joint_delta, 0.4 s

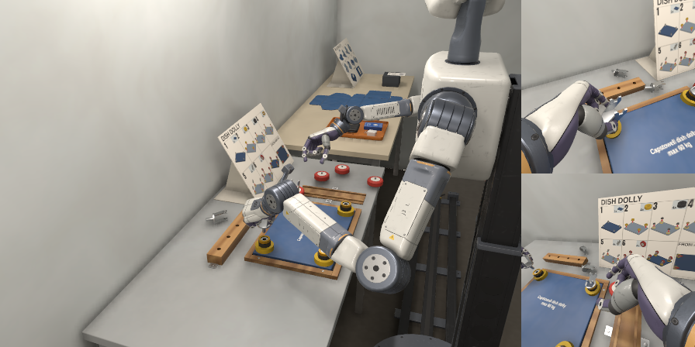R joints 3 60 -21 112 76 -34 34, 488 -229 166, 0 70 -72, 100 0 -1, 29, tips 15 16 125, 15 77 125, 6 44 74, -10 40 66, -22 39 60. L joints 13 35 -23 107 43 -57 38, 536 155 125, -1 -51 -86, -100 2 0, 15, tips 15 -26 124, 16 -66 125, 7 -45 63, -10 -43 56, -22 -42 51. Torso joints 798. Base. Camera 88 1218 847, 35 -83 -44, -93 -37 -4

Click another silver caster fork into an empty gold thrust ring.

R500500500500499499501501t500500500m500500500r500500499l500500500 L494492495488490513497485t503483496i502518495m500500501r500501500l501500500 B500500500
